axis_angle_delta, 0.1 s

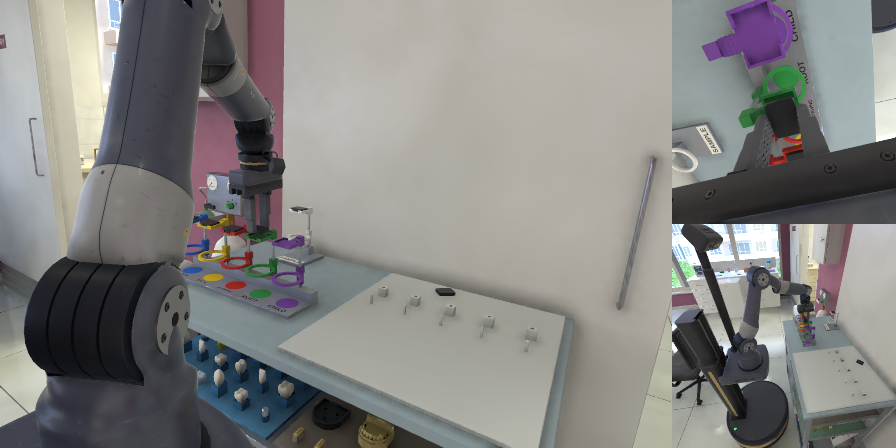R 481 223 172, 7 2 -100, -100 -1 -7, 29. Base. Camera -121 -366 383, 81 53 -24, 55 -83 4

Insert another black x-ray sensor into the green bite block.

position: 0.0 0.0 -0.8; rotation: 1.00 -0.05 -0.01 0.2; gripper: 0.0
